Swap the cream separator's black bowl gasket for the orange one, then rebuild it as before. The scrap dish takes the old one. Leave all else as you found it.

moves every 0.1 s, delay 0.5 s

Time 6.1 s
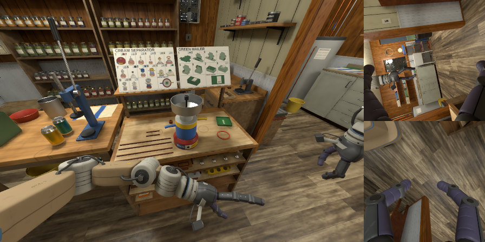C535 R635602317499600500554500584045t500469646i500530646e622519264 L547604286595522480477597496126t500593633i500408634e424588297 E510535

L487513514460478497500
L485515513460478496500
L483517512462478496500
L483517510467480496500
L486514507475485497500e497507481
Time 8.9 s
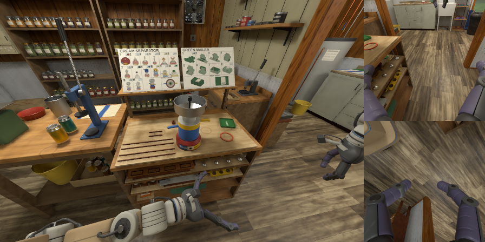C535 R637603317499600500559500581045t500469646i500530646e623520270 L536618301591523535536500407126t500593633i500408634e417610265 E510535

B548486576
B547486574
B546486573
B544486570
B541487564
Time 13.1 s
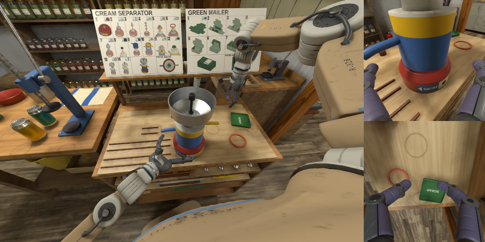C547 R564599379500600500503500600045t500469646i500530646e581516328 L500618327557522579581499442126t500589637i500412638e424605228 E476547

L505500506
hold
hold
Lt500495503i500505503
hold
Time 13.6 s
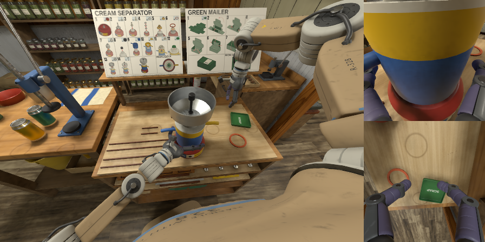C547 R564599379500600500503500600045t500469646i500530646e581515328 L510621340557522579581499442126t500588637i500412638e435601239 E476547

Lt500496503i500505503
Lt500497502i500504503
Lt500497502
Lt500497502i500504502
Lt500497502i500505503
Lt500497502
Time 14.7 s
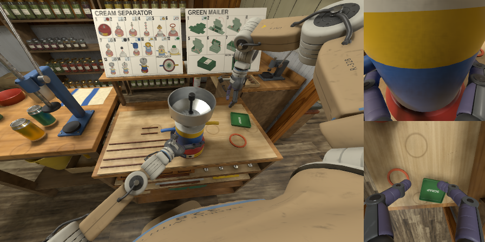C547 R564599379500600500503500600045t500469646i500530646e581515328 L510621341557523579581500442126t500580643i500421644e435601240 E476547

Lt500478506i500534507
Lt500462506i500559504
Lt500457505i500567500
Lt500454504i500570498
hold
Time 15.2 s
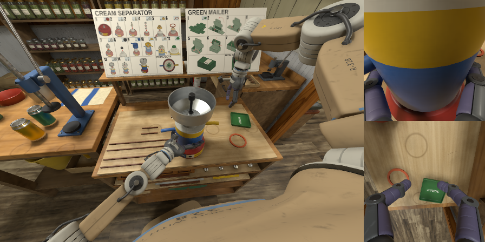C547 R564599379500600500503500600045t500469646i500530646e581515328 L510621341557523579581500442126t500573646i500427646e435601240 E476547

hold
L500493499
L500487499
L500479499
L500475499502500499500
L500468498503501499500
L499462498503501499500
L499459498502500498500e494494508
L499459498502500498500e495493510
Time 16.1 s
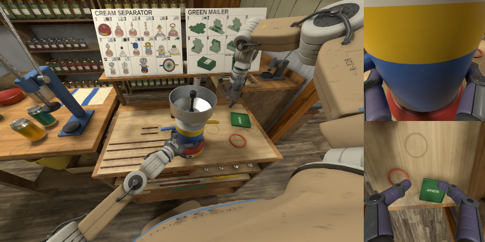C547 R564599379500600500503500600045t500469646i500530646e581515327 L510618340557523579581499442126t500572646i500427646e435600240 E476547

L499457498e496492511
L495457498501499499500e496491511
L484465497501495499500
L472482495500490500500
L463493494500487500500
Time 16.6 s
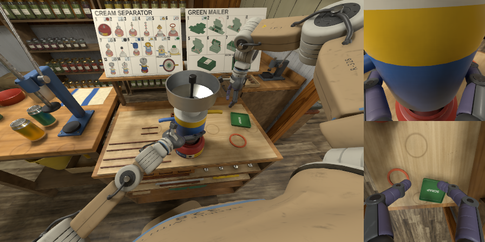C547 R564599379500600500503500600045t500469646i500530646e581515328 L510599340558519580581500441126t500572646i500427646e432599242 E476547

L459501493501487500500
L457507494501487500500e487509481
L458511494501486500500e488509481
L460516494500486500500
L462520494500486500500
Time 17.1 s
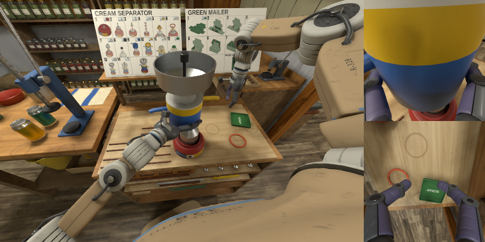C547 R564599378500600500503500600045t500469646i500530646e581515328 L499587339547519586588500452126t500572646i500427646e428599241 E476547

L463521495501486500500
L463523494501487500500
L463523494500487500500
R498498497 L463523495500487500500e499504486
R489497491500497500500 L463522495500487500500e499503489
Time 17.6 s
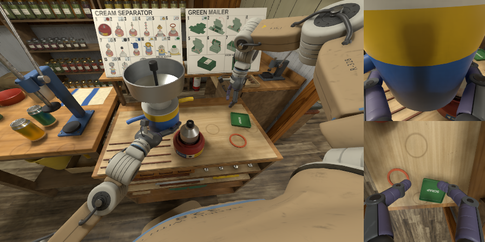C547 R564599379500600500503500600045t500469646i500530646e582515328 L478594337526519595596500474126t500572646i500427646e423604230 E476547

R479495484500493500500 L463522495501487500500e501503490
R468493476500490500500 L464524495500487501500
R462491472500487500500 L465525495500488501500
R460491471500485500500 L468526495500489500500
R459492471500483500500 L468528495500490500500
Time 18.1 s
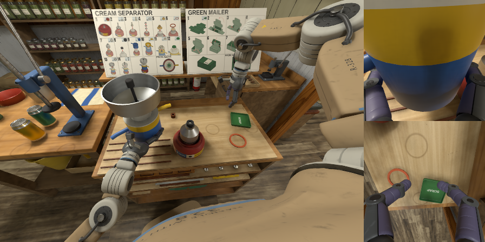C547 R563599378499600500502500600045t500469646i500530646e582515327 L458607335504518598600499496126t500572646i500427646e423607221 E476547

R458492470500483500500e482490500 L471528495500490500500
R459492471500483500500e479489499 L476524496500491500500
R459491470500483500500 L484522497500494500500
R460492471499483500500 L491520498500497500500
R459491471499484501500 L496517498
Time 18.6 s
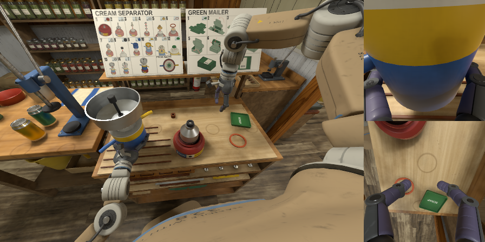C547 R544596365500600500477500597045t500469646i500530646e580511327 L439621333483518597599500517126t500572646i500427646e425609216 E476547

R461492472499486501500 L499514498
R468493476500489500500 L500510499i500571498
R476495482500493500500 L501507499
R487497490 L501503499
Le497499504
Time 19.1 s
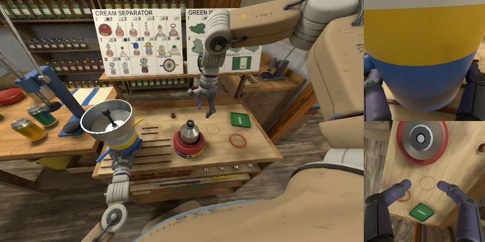C547 R522592350500600500449500586045t500469646i500530646e569506326 L432634332474518595596500526126t500572646i500427646e428609216 E476547

hold
R501499499500499500500
hold
R500498499500500500500
R500498499
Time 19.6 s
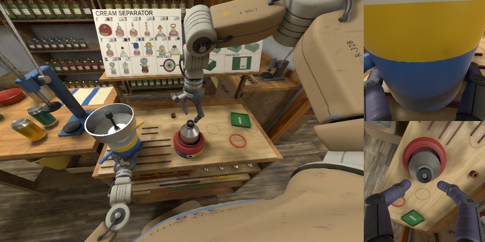C547 R512590343500600500440500580045t500469646i500530646e561505325 L432638332474518595596500526126t500572646i500427646e429609217 E476547

R500499499500501500500
R500505499500506500500t500508499i500489498e498502501
R500511499500513500500t500502500i500498500
R500517498500519500500t500511497i500484496
R500519498500521500500t500498501i500503501
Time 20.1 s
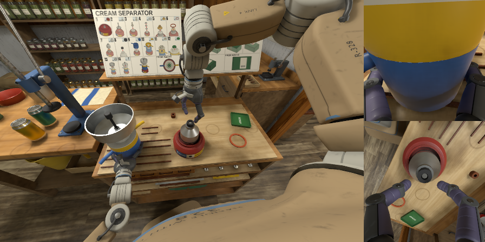C547 R512590343500600500439500579045t500469646i500530646e561505325 L432638332474518595596500526126t500572646i500427646e429609217 E476547

R500517499501519500500
R500512499501514501500
R501506498500508501500i500504501
hold
R500499499
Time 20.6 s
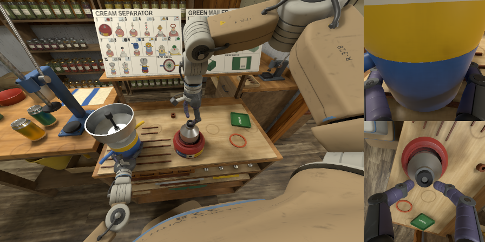C547 R512597343501600500460501592027t500476644i500520644e560509327 L432638332474519595596500526126t500572646i500427646e429609217 E476547

Lt500456504i500572497
Rt500506500i500495500
hold
Rt500506500i500495500
Rt500506500i500495500
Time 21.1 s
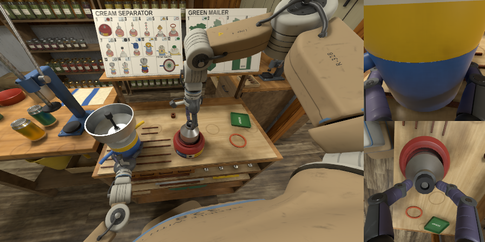C547 R512601343500600500474500596040t500471646i500528647e561512329 L432638332474519595596500526126t500572646i500427646e429609217 E476547

Rt500502499i500498499
Rt500512496i500483494
Rt500523490i500467485
Rt500530485i500458477
hold
Rt500530485
R500498499500499500500t500529486
R500498499500498500500i500458477
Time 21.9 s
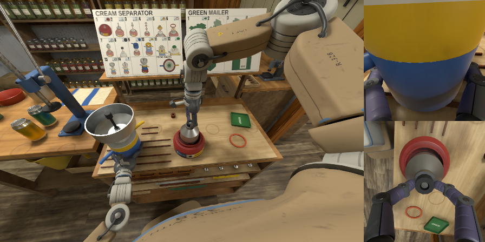C547 R512601343500600500473500596027t500478646i500522646e561512329 L432638332474519595596500526126t500572646i500427646e429609217 E476547

R500499498500496500500
R500500498500492500500
R500501499500487500500
R500501499500482499500
R500500498500477499500e495496498
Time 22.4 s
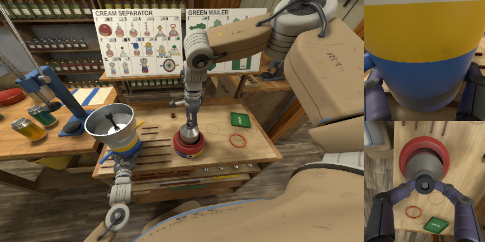C547 R512601343500600500472500596026t500479645i500522646e561512329 L432638332474519595596500526126t500572646i500427646e429609217 E476547

R500500499500472500500
R500500499500467500500
R500499499499462500500e496494497
R500499499499458500500
R499498498500455500500
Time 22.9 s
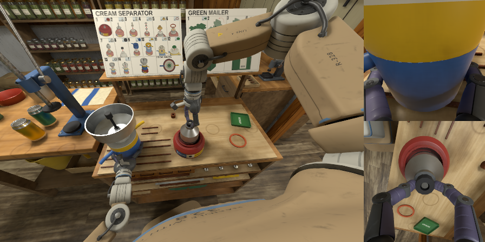C547 R512601343500600500449500586026t500479646i500522646e560511328 L432638332474518595596500526126t500572646i500427646e429609217 E476547

R500497498500456500500
R500497498500471500500
hold
hold
hold
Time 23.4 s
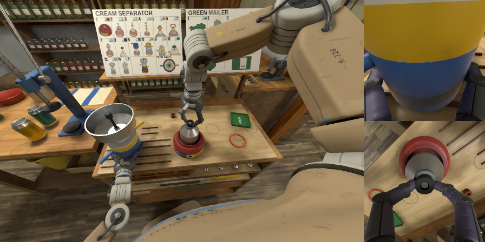C547 R512601343500600500409500541026t500479646i500522646e559508327 L432638332474519595596500526126t500572646i500427646e429609217 E476547

hold
hold
R500497499
Lt500457504i500573497
hold
hold
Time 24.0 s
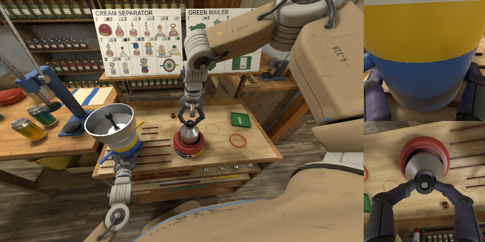C547 R512601343500600500400500508026t500479646i500522646e559507326 L432638332474519595596500526126t500572646i500427646e429609217 E476547

R500497499500486500500t500525489i500464482
R500497499500471500500t500522490i500468485
R500497498500457499500t500520492i500471487
R500497498500449499500t500518493i500473489e498501500
R500497499500444500500t500517494i500474490
R500497499500443500500t500517494i500476491e500503502
R500497498500443500500t500516494
R500498499500443500500i500477491e499500500
R500497499501442500500
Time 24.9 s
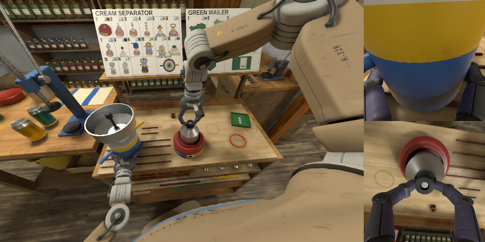C547 R512601343500600500407500463026t500479646i500522646e558506326 L432638332474519595596500526126t500572646i500427646e429609217 E476547

R501497499501442500500t500515494i500478491e499501500
R501497498500444500500
R500498499500444500500i500478492e498500500
R500498499500442500500t500515495e498501500
R500497499500443500500
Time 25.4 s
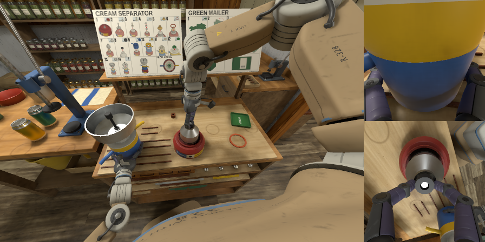C547 R512601343500600500484500401027t500479646i500522646e558506326 L432638332474518595596500526126t500572646i500427646e429609217 E476547

R501497499500443500500e499502501
R501497499501443500500
R500498499500443500500e499501501 L500499499
R500498498500443500500
R500498499500443500500e499502501
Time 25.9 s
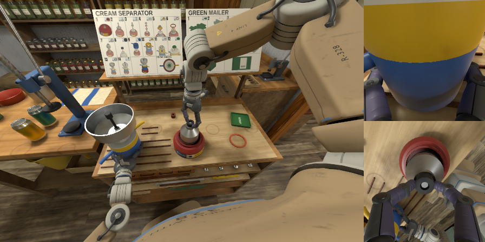C547 R512601343500600500576500436027t500478646i500522646e558506325 L432638332474518595596500526126t500572646i500427646e429609217 E476547

R500497499500443500500
R500497499500443500500
R500498499500443500500
R500498499500442500500
R500497499500447500500
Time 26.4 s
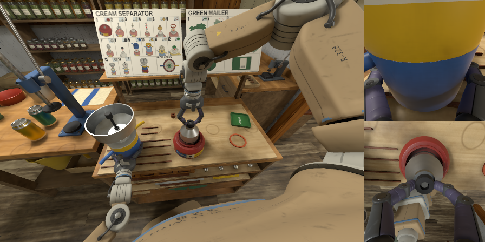C547 R512601343500600500595500532027t500478646i500522646e558506326 L432638332474518595596500526126t500572646i500427646e429609217 E476547

R500497499500466500500
hold
hold
hold
Rt500508498i500489497
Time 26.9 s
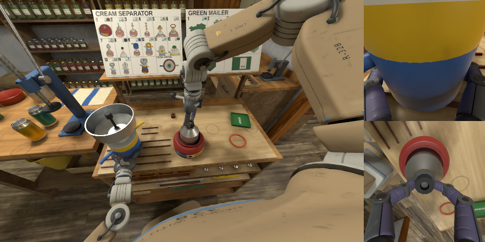C547 R512601343500600500521500598027t500478646i500522646e557503324 L432638332474518595596500526126t500572646i500427646e429609217 E476547

R500498499500502500500t500501500i500499500
R500498499500507500500t500498500i500502500
R500498498501514500500t500496500i500504500 Lt500457504i500574496
R500498498501531500500t500495499i500505499
R500499499500550500500t500495499i500504500
R501499499500560500500t500498500
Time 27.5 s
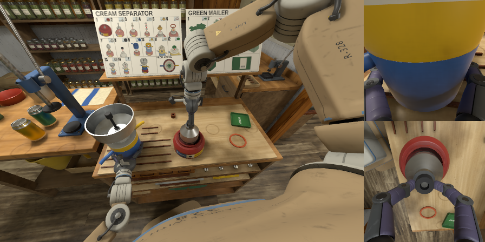C547 R512601343500600500502500600028t500478646i500522647e556502324 L432638332474519595596500526126t500572646i500427646e429609217 E476547

R501499499500561500500
R500499499500561500500
R500499499501560500500
R500499498501561500500
R500499498500562500500e501508503
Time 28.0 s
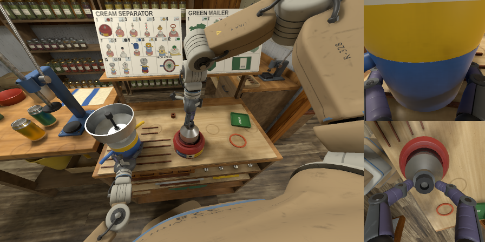C547 R512601343500600500554500584040t500471646i500528647e558506326 L432638332474518595596500527126t500573646i500428646e429609217 E476547

R500499499500560500500
R501498499500562500500e500506502
R500498499500562500500e499500500
R500499498500562500500
R500499498500561500500e498500500
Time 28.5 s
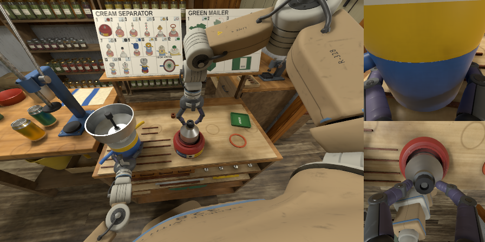C547 R512601343500600500599500489040t500471646i500528647e560511328 L432638332474519595596500527126t500573646i500428646e429609217 E476547

R500499499500562500500
R500498499501562500500e497498499
R500499499500560500500
R500498498500561500500e498498499
R501499498500561500500
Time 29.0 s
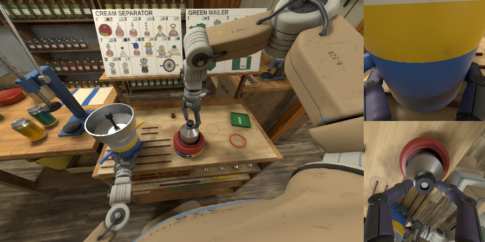C547 R512600343500600500535500406040t500471646i500528647e561512328 L432638332474518595596500527126t500573646i500428646e429609217 E476547

R500498499500561500500e498500500
R500499499500561500500e498500500
R500498499500560500500e498498499
R500499498500561500500e499500500
R500499499500562500500
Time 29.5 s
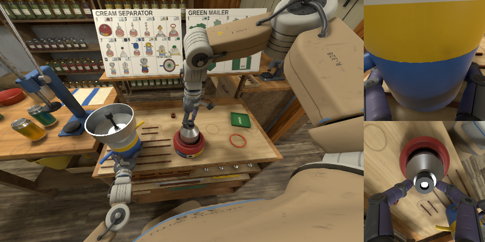C547 R512600343500600500423500436040t500471646i500528647e560512328 L432638332474519595596500527126t500573646i500428646e429609217 E476547

R500499499501561500500e499501500
R501499499501560500500
R500498498500558500500e500503501
R500498499500538501500
hold
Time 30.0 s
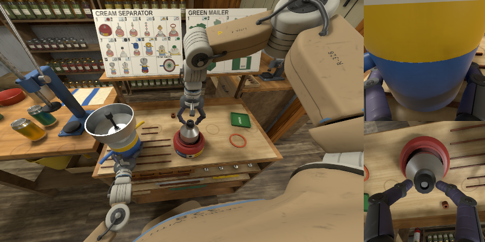C547 R512600343500600500405500530040t500471646i500528647e560512329 L432638332474519595596500527126t500573646i500428646e429609217 E476547

R500499498500502500500
R500499498
Rt500506500i500495500
R501498499500499500500
R501498498500497500500t500506500i500495500
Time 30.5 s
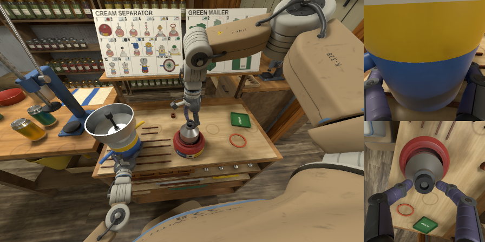C547 R512600343500600500463500593040t500471646i500528647e561513329 L432638332474518595596500527126t500573646i500428646e429609217 E476547

R500499498500494500500t500501500i500495500
R500499499500487500500t500503499i500495499
R500499499500469500500t500509497i500487496
R500499498500450500500t500514495i500481493
R500498498500441500500t500515495i500479492e496490496
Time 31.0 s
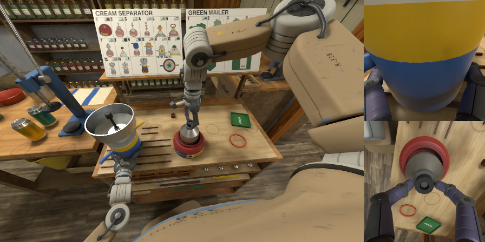C547 R512600343500600500462500592032t500476647i500524647e561513329 L432638332474518595596500527126t500573646i500428646e429609217 E476547

R500498499500441500500t500515495i500478492
R500498499500439500500
R500498498500438500500e495490495
R500498498500440500500
R500498498500439500500e497496498
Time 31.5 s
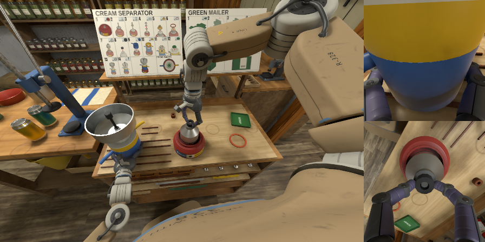C547 R512600343500600500413500550027t500478646i500522646e560511328 L432638332474518595596500527126t500573646i500428646e429609217 E476547

R500498499500440500500
R500498499500439500500e499501500
R500498498500440500500
R500498498500439500500e499502501
R500498498500438500500
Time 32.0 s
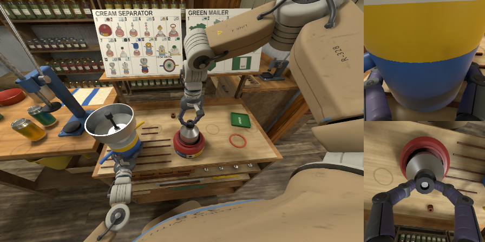C547 R512600343500600500410500455027t500479646i500522646e559506326 L432638332474518595596500526126t500573646i500428646e429609217 E476547

R501498499500440500500e499502501
R501498498500440500500
R500498499500440500500e499502501
R500498499500440500500
R501498499500439500500e499503501
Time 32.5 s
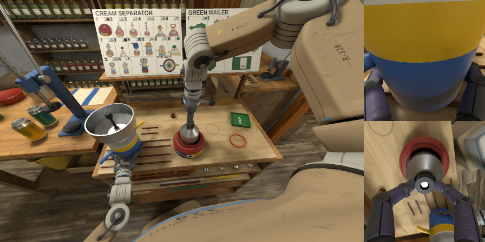C547 R512600343500600500500500400027t500478646i500522646e559506326 L432638332474519595596500527126t500573646i500428646e429609217 E476547

R501498498501440500500
R501498499500440500500e498501500
R501498499500439500500
R500498499500439500500e498501500
R500498499500440500500
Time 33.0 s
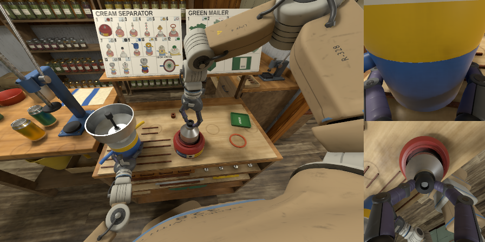C547 R512600343500600500589500454027t500478646i500522646e559506326 L432638332474518595596500527126t500573646i500428646e429609217 E476547

R500498499500440500500
R500498499500439500500
R500498499500442500500
R500498499500463500500
R500498499500486500500
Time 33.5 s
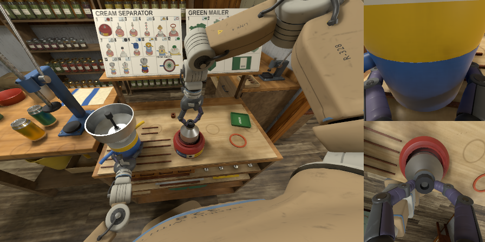C547 R512600343500600500582500558027t500478646i500522646e559505325 L432638332474518595596500527126t500573646i500428646e429609217 E476547

hold
hold
Rt500511496i500484494
R500498499500502500500t500504499i500494499
R500498499500506500500t500499500i500501500
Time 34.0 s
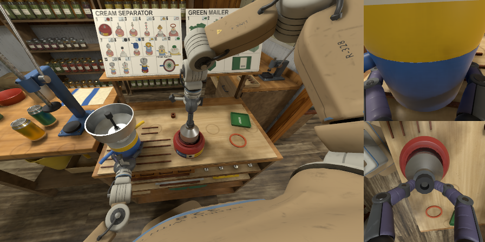C547 R512600343500600500508500600027t500478646i500522646e557502324 L432638332474518595596500527126t500573646i500428646e429609217 E476547

R500499498501513500500t500497500i500503500
R500499498501531500500t500496500i500505500
R501499499500549500500t500495500i500505500
R501499499500558500500
R500499499500561500500t500498500i500501500
R500498499500560500500
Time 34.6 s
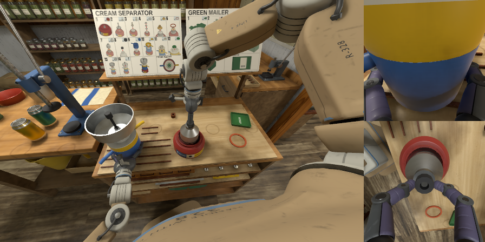C547 R512600343500600500518500598031t500476646i500524647e557503324 L432638332474518595596500527126t500573646i500428646e429609217 E476547

R500498499500561500500
R500499498501561500500
R500499498501561500500
R500499498500562500500e500506503
R500499499500561500500e498500500
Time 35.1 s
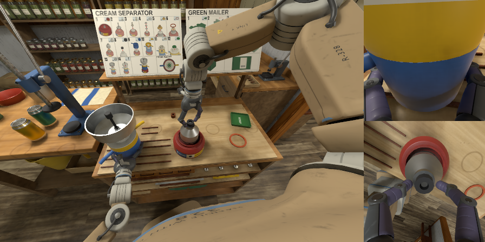C547 R512600343500600500592500539040t500471646i500528647e559508327 L432638332474518595596500526126t500573646i500428646e429609217 E476547

R500499499500561500500
R500498498500559500500e498500500
R500498499500560500500
R500499499501560500500e497499499
R500499499500562500500e497499499
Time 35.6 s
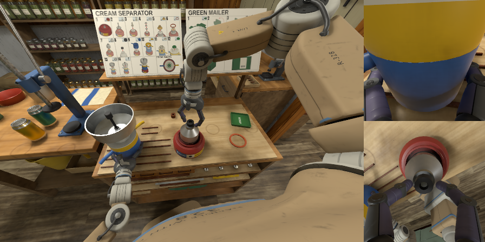C547 R512600343500600500575500434040t500471646i500528647e560511328 L432638332474518595596500527126t500573646i500428646e429609217 E476547

R500498498500561500500
R500498499500561500500e498500500
R500499499500560500500
R500499499500561500500e498498499
R501499498500560500500
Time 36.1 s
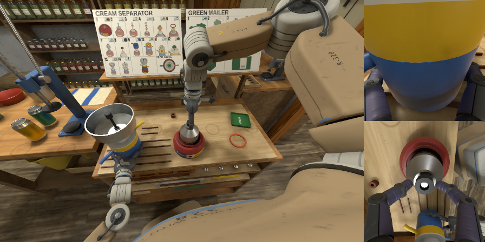C547 R512600343500600500477500403040t500471646i500528647e560511328 L432638332474518595596500526126t500573646i500428646e429609217 E476547

R500498498501560500500e499500500
R500499499501561500500e499500500
R500499499500561500500e498500500
R500499499500561501500e499501500
R500498499500561501500
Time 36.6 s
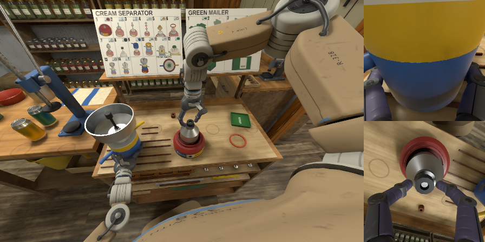C547 R512600343500600500401500487040t500471646i500528647e560512328 L432638332474518595596500526126t500573646i500428646e429609217 E476547

R501498499500556500500
R501499499500536500500
R500499498500515500500
hold
hold
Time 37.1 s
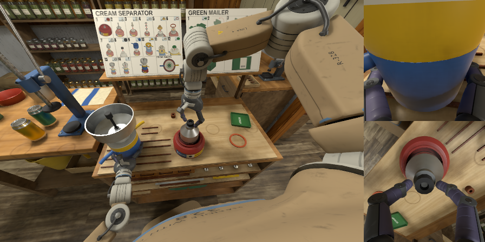C547 R512600343500600500435500576040t500471646i500528647e561512328 L432638332474518595596500527126t500573646i500428646e429609217 E476547

hold
hold
R500499499
R500500500
hold
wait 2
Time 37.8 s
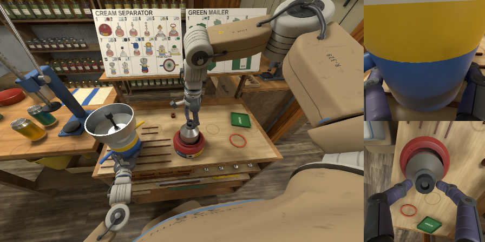C547 R512600343500600500463500593040t500471646i500528647e561514329 L432638332474518595596500527126t500573646i500428646e429609217 E476547

R500499498500499500500t500506500i500494500
R501499498500497500500
R501498498501493500500t500506500i500494500
R500498499501487500500t500506500i500494500e497495498
R500499499500469500500t500503499i500495499
R500498499500451500500t500508497i500488496
R500499499500441500500t500513495i500480492e496490496
